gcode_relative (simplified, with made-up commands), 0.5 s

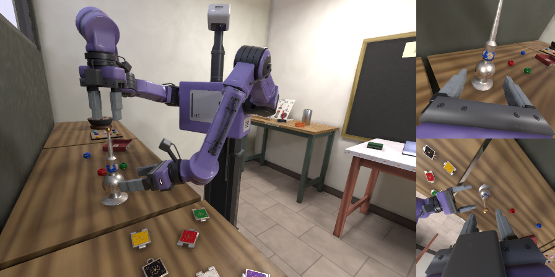R 586 -72 260, 0 0 -100, 37 -93 0, 45. L 565 -11 79, 30 -92 -26, -95 -31 0, 82. Base. Camera 913 399 343, -86 -43 -26, -46 89 4

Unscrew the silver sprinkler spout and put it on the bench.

T1 G91 G1 X-0.4 Y-0.5 Z-34.3 A0.0 B0.0 C-13.1 S36.4
T2 G91 G1 X15.1 Y-47.0 Z-16.2
